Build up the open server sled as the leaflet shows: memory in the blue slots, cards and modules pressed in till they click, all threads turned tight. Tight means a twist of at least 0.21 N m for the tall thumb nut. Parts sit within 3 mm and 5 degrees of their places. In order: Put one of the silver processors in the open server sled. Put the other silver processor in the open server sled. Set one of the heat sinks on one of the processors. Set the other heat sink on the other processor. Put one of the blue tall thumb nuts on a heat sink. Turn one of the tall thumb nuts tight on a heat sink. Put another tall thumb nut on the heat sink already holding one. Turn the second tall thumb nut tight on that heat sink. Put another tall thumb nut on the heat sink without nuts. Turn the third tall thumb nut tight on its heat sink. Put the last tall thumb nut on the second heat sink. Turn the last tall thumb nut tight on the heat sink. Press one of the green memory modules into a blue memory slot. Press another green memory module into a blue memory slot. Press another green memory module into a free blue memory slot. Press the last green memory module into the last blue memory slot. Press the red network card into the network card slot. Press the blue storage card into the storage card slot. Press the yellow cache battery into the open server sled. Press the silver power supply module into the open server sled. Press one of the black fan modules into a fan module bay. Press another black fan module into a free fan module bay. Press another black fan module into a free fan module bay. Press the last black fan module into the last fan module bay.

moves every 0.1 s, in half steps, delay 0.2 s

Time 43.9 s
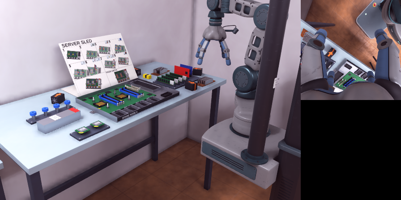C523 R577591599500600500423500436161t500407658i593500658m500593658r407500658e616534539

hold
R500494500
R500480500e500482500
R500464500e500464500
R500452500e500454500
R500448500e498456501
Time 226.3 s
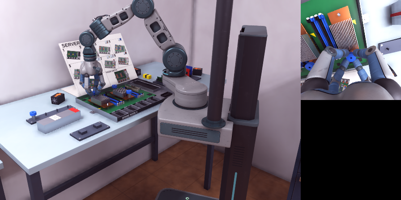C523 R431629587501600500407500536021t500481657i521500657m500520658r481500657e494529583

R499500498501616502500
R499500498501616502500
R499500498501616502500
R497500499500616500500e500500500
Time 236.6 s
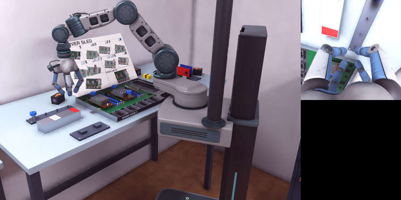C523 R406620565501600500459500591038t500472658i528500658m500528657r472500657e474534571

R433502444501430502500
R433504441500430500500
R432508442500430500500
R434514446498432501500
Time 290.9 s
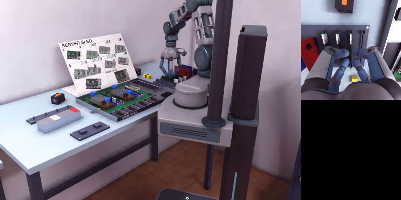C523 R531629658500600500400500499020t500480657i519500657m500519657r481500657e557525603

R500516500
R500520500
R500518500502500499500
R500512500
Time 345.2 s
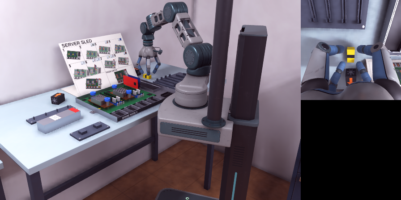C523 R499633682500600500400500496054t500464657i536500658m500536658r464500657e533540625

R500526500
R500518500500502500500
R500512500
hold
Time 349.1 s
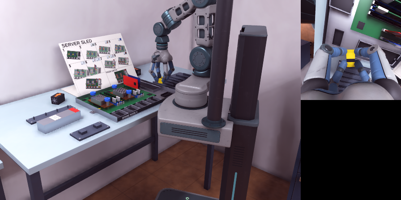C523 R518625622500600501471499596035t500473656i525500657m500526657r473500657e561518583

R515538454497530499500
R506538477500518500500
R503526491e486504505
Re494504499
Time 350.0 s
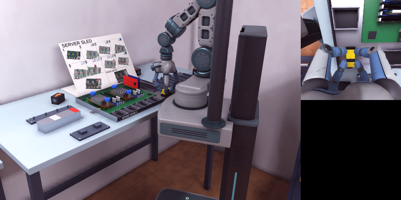C523 R522634608500600500500500600035t500473656i525500657m500526657r473500657e565518580

R499504498m499482491
R498506501m499482492
R498508501m499482492
R500508500m499482492
R500508500m498482492
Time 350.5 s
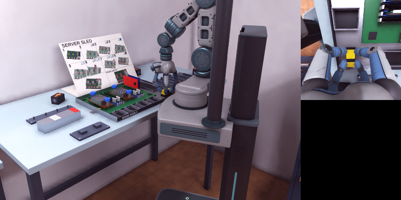C523 R521635608500600499500501600035t500473656i525500657m500526657r473500657e564518580

R500508500m498482492
R500506500m498482492
Rm498482492
Rm498482492
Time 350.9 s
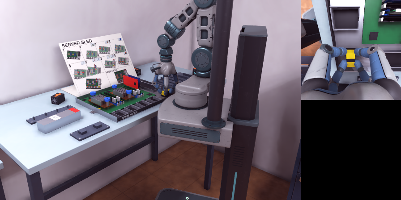C523 R521637608500600499500501600035t500473656i525500657m500526657r473500657e562519582

Rm498482492
Rm498482492
R500504500t500512495i480500490m498479490r522500490
R500508500t500520491i469500482m498468482r533500482
R500514500t500522489i467500479m498465479r535500479
R500518500m498466479
R500520500i467499480m498466479
R500520500
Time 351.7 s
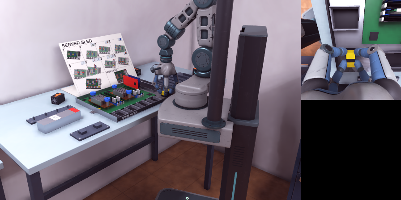C523 R522637608500600500500500600033t500473656i524500656m500525656r474500657e562519582

hold
hold
R500510500
R500502500t500516492i474500486m500474486r527500486
R500502500t500506498i491500496m500491496r510500496
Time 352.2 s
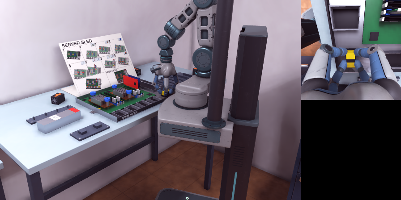C523 R522637608500600500500500600033t500474656i524500656m500525656r474500656e561519582

Rt500499500i501500500m500501500r499500500
R500502500t500497500i503500500m500503500r497500500
Rt500496500i504500500m500504500r496500500
R500502500
hold
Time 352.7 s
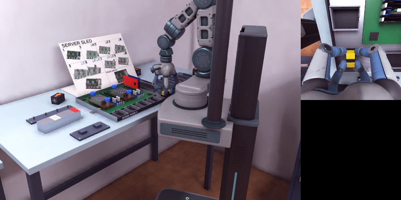C523 R521637608500600499500501600039t500471656i527500656m500528657r471500657e562519582

Rt500501500
R500496500t500499500i503500500m500503500r498500500
R499474498t500498501i504500501m500503501r497500501
R492450496t500492501i509500501m500508501r493500501e536500471
R468438478t500481501i520500501m500519501r481500501e530502470
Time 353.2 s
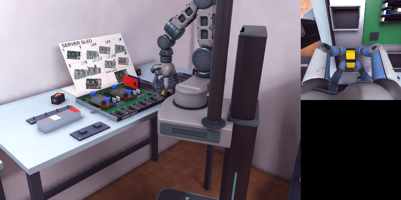C523 R522637608500600499500501600043t500469656i530500656m500531657r469500657e562519582

R439440460500498500500t500477500i524500500m500524500r477500500e509504482
R415454442t500482500i519500500e479500497
R401472432t500491500e450500508
R396488428500498500500m500504500e427502506
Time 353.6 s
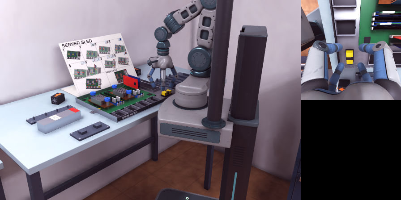C523 R515626604499600500500500600076t500452657i547500658m500547658r453500658e568519578

R396494428500496500500e415504500
R397498427e407504491
R394500427e405508485
R394500427501496502500e387486504
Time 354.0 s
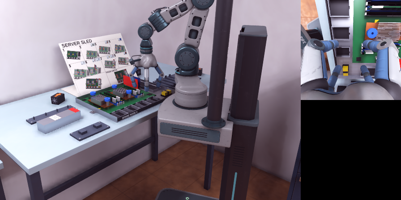C523 R494622590500600499498501600095t500443657i557500657m500557657r443500657e556520583

R394500427e385488508
R400502428
R396502425498496501500
R391500424
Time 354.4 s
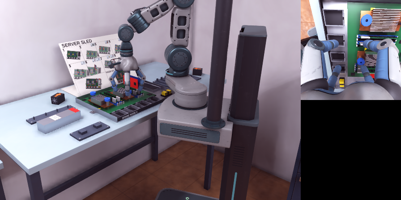C523 R472621576501600500497500600096t500443657i557500657m500557657r443500657e533518583

R394500429
R398500432499498503500
R396502428499496503500
R396502428e418556464
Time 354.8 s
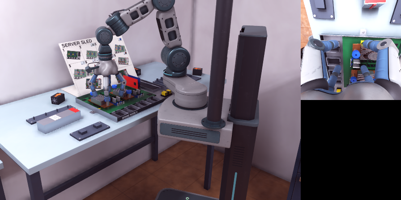C523 R450622561501600500495500600096t500443657i557500657m500557657r443500657e511522577

R397500430
R402504431499498503500
R394506427499496503500
R400514430e416586455
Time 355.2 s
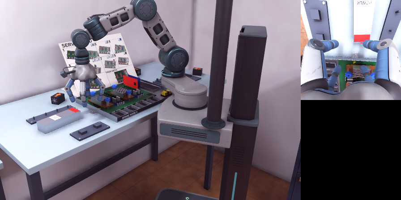C523 R429622546501600500494500600096t500443657i557500657m500557657r443500657e492531569

R415518442e428600462
R443530462
R463536474499498503500
R486524490
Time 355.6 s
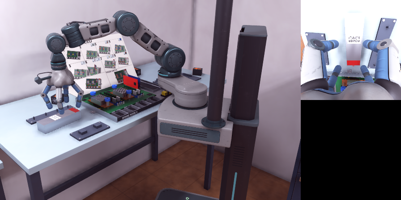C523 R409624533501600500492500600096t500443657i557500657m500557657r443500657e474546559

hold
R499500503500500500500
hold
hold
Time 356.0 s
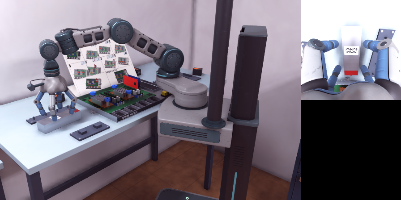C523 R404629529500600500491500600096t500443657i557500657m500557657r443500657e470550556

R501500502
hold
R500502500
R500512500
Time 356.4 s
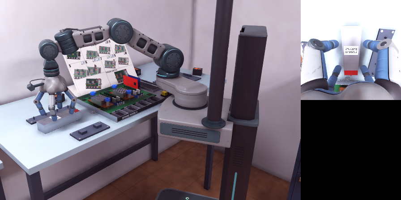C523 R404629529500600500491500600096t500443657i557500657m500557657r443500657e469551556

R501522502
R501524502
R500518500
R500512500
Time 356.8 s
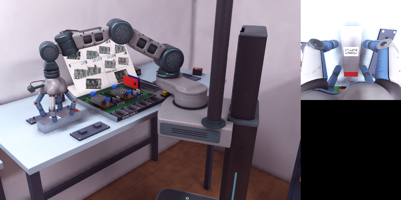C523 R404631529500600500491500600096t500443657i557500657m500557657r443500657e469551556

R500508500
hold
hold
Rt500505500i495500500m500495500r505500500
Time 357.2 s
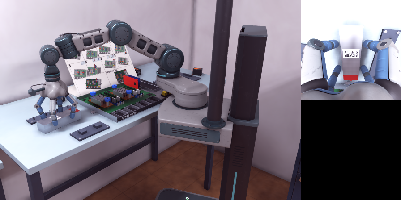C523 R404634529500600500491500600096t500443657i557500657m500557657r443500657e469552556

hold
Rt500505500i495500500m500495500r505500500
Rt500505500i495500500m500495500r505500500
Rt500505500i495500500m500495500r505500500
Rt500505500i495500500m500495500r505500500
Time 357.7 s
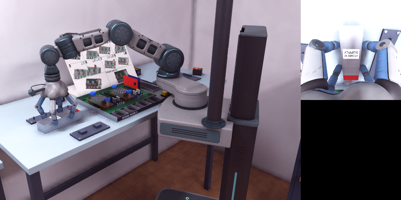C523 R404634529500600500491500600087t500448657i553500657m500553658r447500657e469552556

Rt500501500i499500500m500499500r501500500
Rt500509498i485500497m500485497r515500497
Rt500518495i471500492m500471492r529500492
Rt500525492i461500486m500461486r538500486
hold
Rm500464487
hold
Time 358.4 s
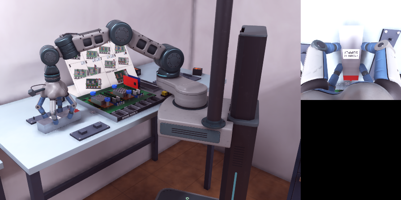C523 R404634529500600500491500600075t500454656i548500657m500547657r453500657e469552556

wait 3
R501498502
hold
hold
R502472503
R504442507500496500500
R516414520498488501500
R532402536500482500500
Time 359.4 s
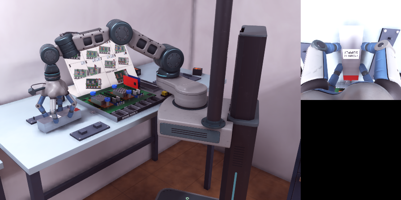C523 R404631530500600500491500600075t500454656i548500657m500547657r453500657e469552556

R548412559500476500500
R561432575500472500500e572456553
R570456585500468500500e580464557
R575472589500466500500
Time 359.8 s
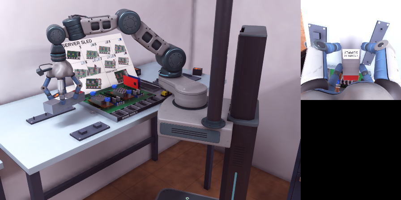C523 R411614539500600500476500597075t500454656i548500657m500547657r453500657e477542562

R575486589502466499500
R575494592502466499500
R575496592501466497500
R576496591501466497500
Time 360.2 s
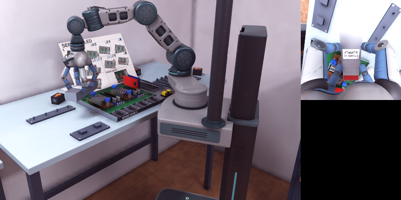C523 R427610557499600500454500589075t500454656i548500657m500547657r453500657e495534573

R575496589502466499500
R575496592500466500500
R575494592500466500500
R575494592502466499500e571490522
